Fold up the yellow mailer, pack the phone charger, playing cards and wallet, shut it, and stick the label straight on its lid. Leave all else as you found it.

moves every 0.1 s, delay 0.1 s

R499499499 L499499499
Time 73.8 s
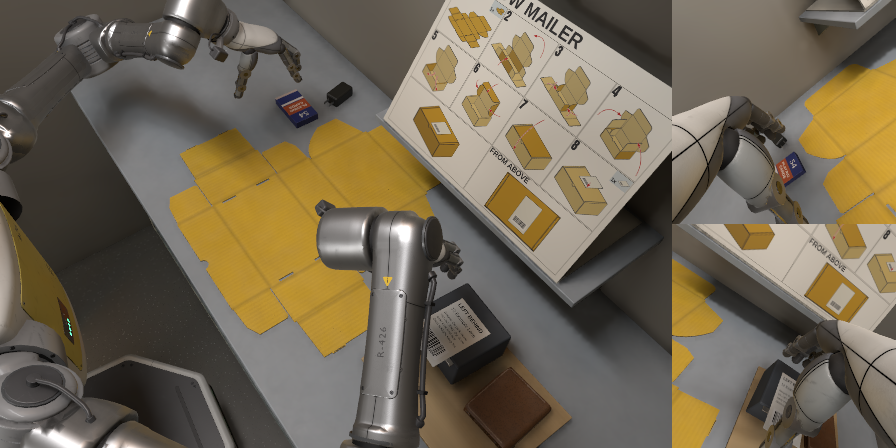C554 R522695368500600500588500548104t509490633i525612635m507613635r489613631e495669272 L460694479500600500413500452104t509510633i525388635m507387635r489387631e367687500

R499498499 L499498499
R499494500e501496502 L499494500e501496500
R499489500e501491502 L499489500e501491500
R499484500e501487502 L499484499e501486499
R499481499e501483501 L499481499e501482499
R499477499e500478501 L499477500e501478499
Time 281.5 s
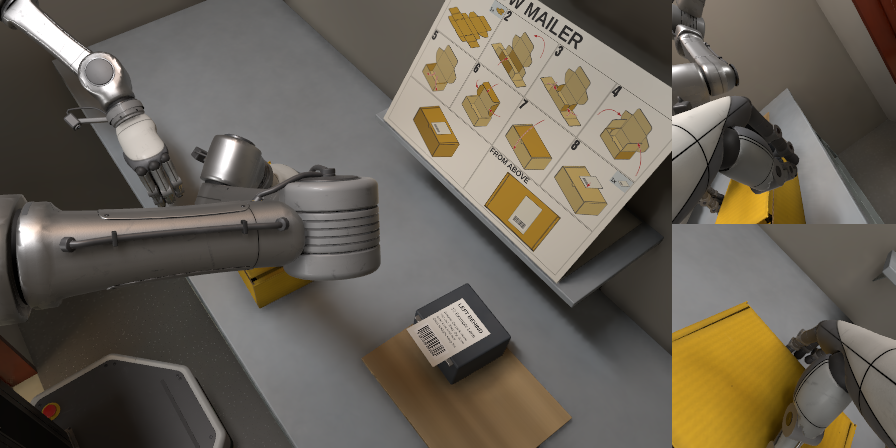C554 R465719418489599490567515573104t508481629i525619631m507620632r489620627e493620338 L415707418524594475450534580000t518455633i525445635m507445635r489445631e326640495

Rt500501500 L500499498
hold
R499499499 L499499499
R499500499501501499500t500501500 L497497502
R499502499502501498500t500501500 L493495506501500499500
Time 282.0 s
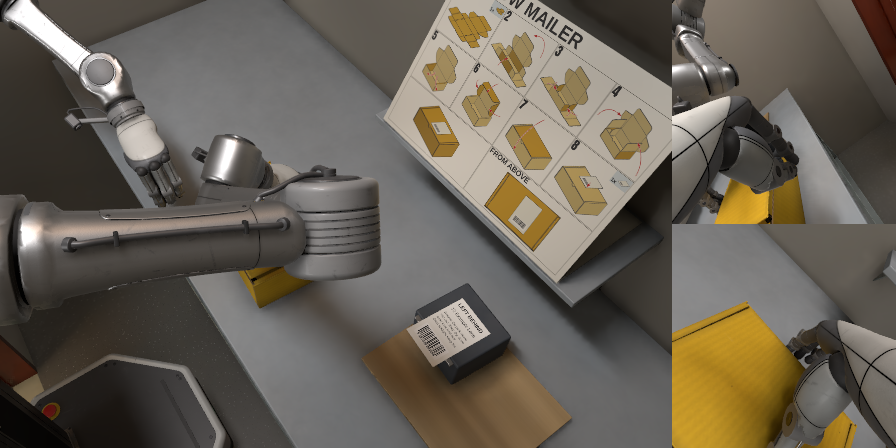C554 R465719418490599490567514573104t508482629i525619631m507620632r489620627e493620338 L415707418524594474450534580000t518455633i525445635m507445635r489445631e325639495

R498503498502501497500 L493495506
R498503498503501497500t500502501 L495496504501501499500
R498502499502501498500 L497497501
R499501499
hold
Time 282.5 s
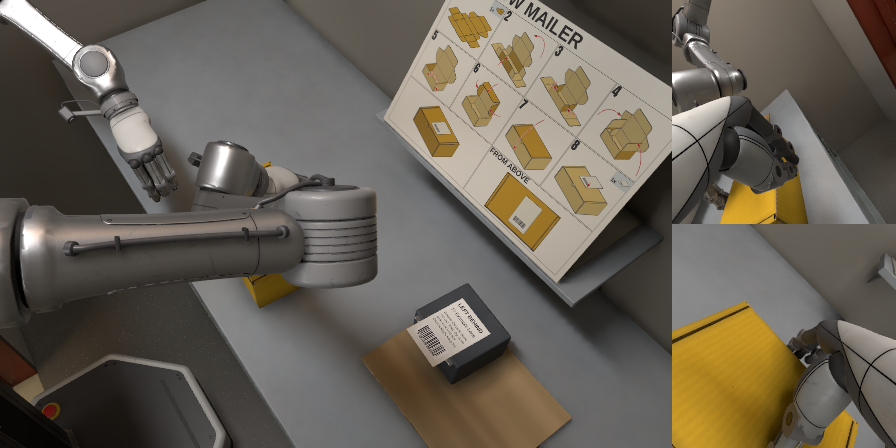C554 R464720418493599492569510572104t508482629i525619631m507620632r489620627e492623338 L413705420525594475452534581000t518455633i525445635m507445635r489445631e322638495

Rt500502501 L500500499
Rt500503501i500499501m500498501r500499501
R500494498t501506503i500495503m500494503r500496503
R501486498t501508504i500492504m500491503r500492504
R502478498t501510504i500489503m500490502r500490503
R502474498t501510502i500499500m500489501r500489501e505481498
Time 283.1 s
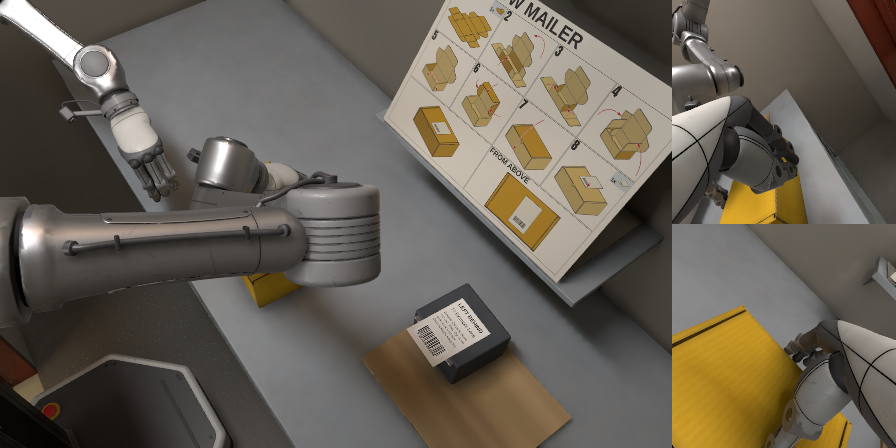C554 R465715417493600493569510572104t509490633i525612635m507611635r489612631e493619337 L413705420525594475452534581000t518455633i525445635m507445635r489445631e322638495

R504475494501501499500t501509501m500489500r500489500e506480494 L501498501
R507477490502501498500m500489500r500490500e506483489 L504497505501499501500
R513478478505503496500m500490500r500490500e508488473 L508495511501499504500
R520478467509505493500t501503500m500490500r500490500e508495458 L512493516501499505500
R526479455511506490500t501506500m500489500r500489500e507499443 L516491521501499506500
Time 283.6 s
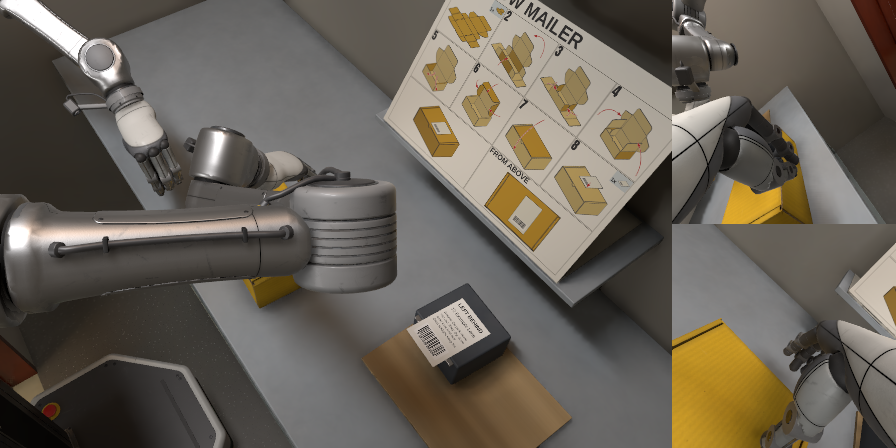C554 R471702409500600501572500569089t510499634i525614634m507594635r489595631e497612325 L416704426521595476449531580000t518455633i525445635m507445635r489445631e325634497

R530480447513508488500t501509500m500489500r500489500e503502435 L517489524502499507500
R531483443514509486500t502510500m500489500r500489500e497506433 L518489527502499508500
R532487442514509484500t502511500m500489500r500489500e493506432 L519489528502498508500
R530491447514508484500t502511500m500495500r500495500e489507440 L518490526501498508500
R527496452512507485500t502511500m500495500r500495500e488506451 L515491523501499507500
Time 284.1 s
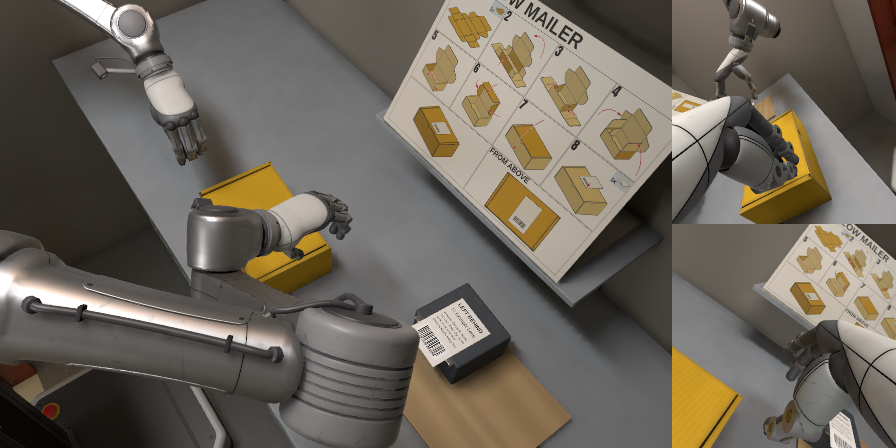C554 R489693382527593524577464553065t513515634i525615634m506578635r489579631e496614290 L425699440508597479443522579000t518455633i525445635m507445635r489445631e334626500

R525502456511507486500t502510500r500497500e487509463 L512493519501499505500
R524507458511507485500t500501500m500500501r500505500e488511470 L509495514501499504500
R523513459510507484500t500502500i500495502m500498500r500512500e488517477 L505497507
R523518459510507484500t500499500i500498501m500499500r500498500e488522483 L501498502
R523520460509507484500t500502500i500496501r500495500e488525488
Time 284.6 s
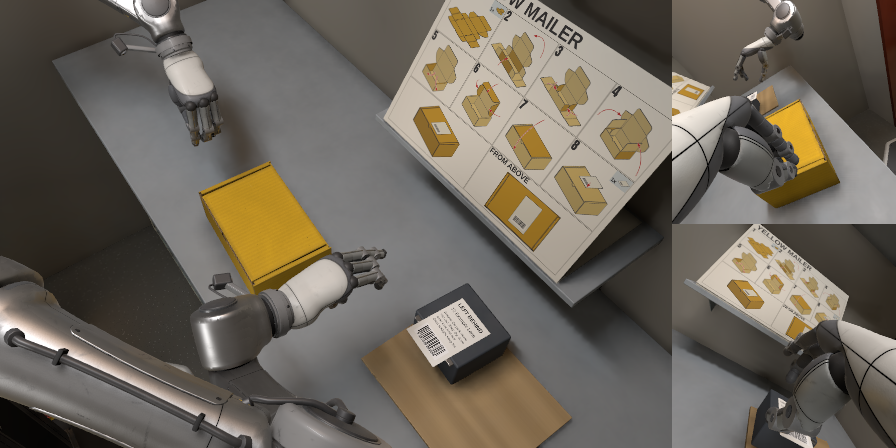C554 R503697361554576536568436534055t514522634i525612635m506575635r489584631e489620274 L429696446502598479441518579000t518455633i525445635m507445635r489445631e339624501

R522521462508507484500t500502501i500494501r500495500e488528493
R519520467507507485500t500502500i500491500m500501500r500497500
R516519473506506487500t500503500i500490500e486530494
R512514480504504490500t501503500i500490500e488524495 L499500500
R508510486503503493500i500490500
